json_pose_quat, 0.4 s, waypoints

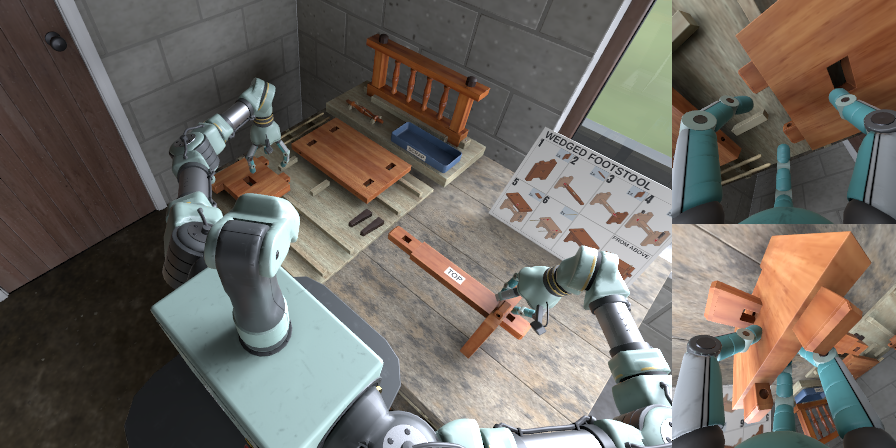R 534 -183 962, 1 38 -92, 2 92 38, 17, tips 0 -35 146, 4 5 147, -6 5 146. L 484 615 894, -1 0 -100, -100 3 1, 89, tips 0 64 146, 40 -24 147, -40 -24 147. Base. Camera -78 -211 1790, 46 43 -78, 70 -71 2
{"right": {"position": [0.534, -0.183, 0.962], "rotation": [0.004, 0.011, 0.981, 0.196], "gripper": 0.017, "thumb": [0.000, -0.035, 0.146], "index": [0.004, 0.005, 0.147], "middle": [-0.006, 0.005, 0.146]}, "left": {"position": [0.484, 0.615, 0.894], "rotation": [0.003, 0.698, -0.716, 0.000], "gripper": 0.089, "thumb": [0.000, 0.064, 0.146], "index": [0.040, -0.024, 0.147], "middle": [-0.040, -0.024, 0.147]}, "base": [0.000, 0.000, 0.000]}

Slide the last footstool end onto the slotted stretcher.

{"right": {"position": [0.534, -0.183, 0.960], "rotation": [0.003, 0.011, 0.979, 0.202], "gripper": 0.027, "thumb": [0.000, -0.006, 0.134], "index": [-0.027, -0.016, 0.116], "middle": [0.024, -0.014, 0.118]}, "left": {"position": [0.484, 0.617, 0.895], "rotation": [0.001, 0.702, -0.712, -0.002], "gripper": 0.088, "thumb": [0.000, 0.064, 0.147], "middle": [-0.040, -0.024, 0.146]}}
